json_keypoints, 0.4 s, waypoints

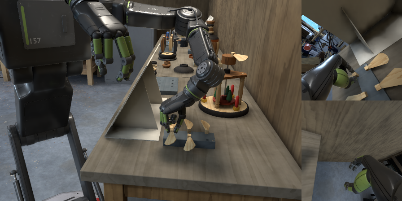R 523 6 320, 0 1 -100, 97 23 0, 45, tips 15 17 124, 24 77 126, 6 77 125, -10 40 66, -22 40 59. L 409 268 62, 0 0 -100, 67 74 0, 1, tips 15 -34 124, 16 -57 126, 7 -44 70, -10 -40 62, -21 -39 56. Base. Camera 1004 -238 464, -76 54 -36, 57 82 1
{"right": {"points": [522.7, 4.9, 439.6, 491.6, -1.8, 319.5, 554.7, 12.9, 319.8], "thumb": [15.3, 17.1, 124.5], "index": [24.1, 76.8, 125.8], "middle": [5.9, 76.7, 125.4], "ring": [-9.6, 40.5, 65.8], "little": [-21.6, 39.6, 59.2]}, "left": {"points": [408.6, 268.4, 182.3, 415.9, 276.0, 62.2, 401.7, 260.3, 62.3], "thumb": [15.0, -34.3, 124.4], "index": [16.2, -57.0, 126.2], "middle": [6.6, -43.8, 69.9], "ring": [-10.0, -39.8, 61.9], "little": [-21.3, -39.4, 56.5]}, "base": [0.0, 0.0, 0.000]}

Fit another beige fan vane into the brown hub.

{"right": {"points": [522.7, 4.7, 439.7, 491.5, -2.0, 319.6, 554.7, 12.7, 319.9], "thumb": [15.4, 17.1, 124.5], "index": [24.0, 77.0, 125.8], "middle": [5.9, 76.0, 125.4], "little": [-21.5, 39.7, 58.9]}, "left": {"points": [408.8, 268.5, 201.9, 415.7, 275.9, 81.9, 401.9, 260.5, 81.9], "thumb": [15.2, -41.0, 122.4], "index": [17.5, -48.3, 123.5], "middle": [6.6, -43.8, 67.0], "ring": [-10.0, -40.8, 59.9], "little": [-20.4, -40.4, 54.9]}, "base": [-0.1, -0.1, -0.001]}
